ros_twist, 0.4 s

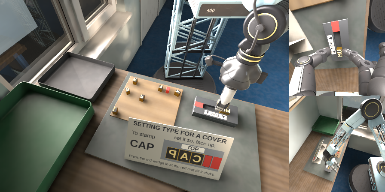R 610 -100 101, 9 -1 -100, -83 55 -8, 29, tips 0 -28 176, 30 116 163, 0 25 178, -30 115 164. Camera 928 -388 568, -59 3 -81, 3 100 1

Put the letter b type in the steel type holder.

twist: {linear: {x: -0.046, y: -0.149, z: 0.025}, angular: {x: 0.03, y: -0.45, z: -1.04}}
gripper: {position: 0.029}
thumb: {thumb_x: 0.000, thumb_y: 0.000, thumb_z: 0.000}
index: {index_x: 0.000, index_y: 0.009, index_z: -0.006}
middle: {middle_x: 0.000, middle_y: 0.000, middle_z: 0.000}
ring: {ring_x: 0.000, ring_y: 0.009, ring_z: -0.006}
